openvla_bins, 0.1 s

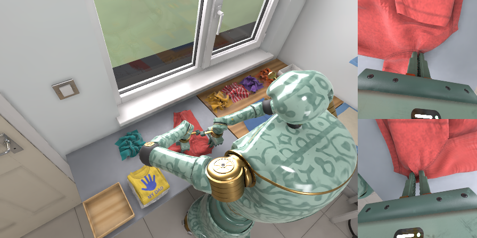R 197 160 1195, -13 63 76, -42 -73 54, 10. L 22 181 1155, -5 62 78, 18 78 -60, 3. Base. Camera 1049, 5 -61 -79

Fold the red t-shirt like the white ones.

128 127 129 128 128 128 12 128 128 128 128 128 128 0 128 128 128
